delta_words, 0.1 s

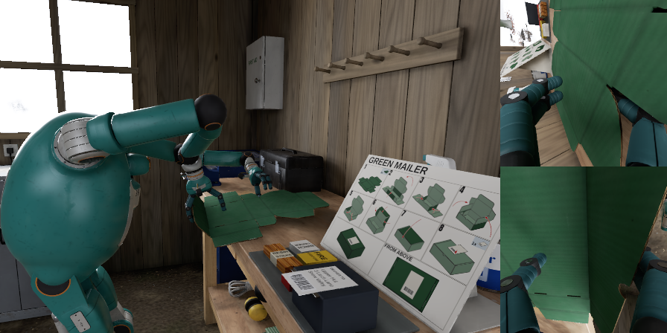R -155 357 1150, 23 95 21, -94 27 -19, 105, tips 0 -62 146, 12 60 147, -12 61 147. L 67 322 1307, 33 49 -80, -19 87 46, 58, tips 0 38 146, 12 -37 147, -12 -37 146. Base. Camera 375, 0 16 99, 100 -1 0

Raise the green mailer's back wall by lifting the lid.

R right 3 down 1 away 1 tipnear 1 tipleft 1 open 1t500501500i500500500m500500500 L right 0 close 1t500500499i500500500m500501500 B500500500
